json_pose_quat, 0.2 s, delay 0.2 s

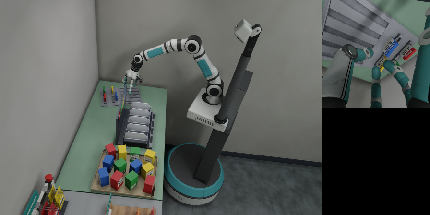R 686 158 137, 22 19 -96, 92 28 27, 28, tips 0 -22 147, 111 -36 131, 13 18 147, -13 18 147, -109 -35 133. Base. Camera -79 1442 1228, 26 -71 -65, -89 -44 13
{"arm": {"position": [0.686, 0.158, 0.137], "rotation": [0.036, 0.584, 0.798, 0.143], "gripper": 0.028, "thumb": [0.000, -0.022, 0.147], "index": [0.111, -0.036, 0.131], "middle": [0.013, 0.018, 0.147], "ring": [-0.013, 0.018, 0.147], "little": [-0.109, -0.035, 0.133]}, "base": [0.000, 0.000, 0.000]}

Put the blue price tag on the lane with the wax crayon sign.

{"arm": {"position": [0.759, 0.183, 0.097], "rotation": [0.071, 0.426, 0.888, 0.159], "gripper": 0.029, "index": [0.114, -0.036, 0.128], "little": [-0.114, -0.037, 0.128]}}
